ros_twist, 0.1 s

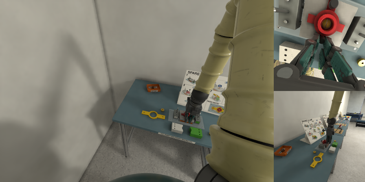R 423 -548 67, 0 0 -100, -65 -76 0, 12. Base. Camera 129 -35 698, 71 -30 -63, -39 -92 0

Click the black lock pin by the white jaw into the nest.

twist: {linear: {x: 0.000, y: 0.000, z: 0.000}, angular: {x: 0.00, y: 0.00, z: 0.00}}
gripper: {position: 0.024}
cmd_vel: {linear: {x: 0.000, y: 0.000}, angular: {z: 0.00}}
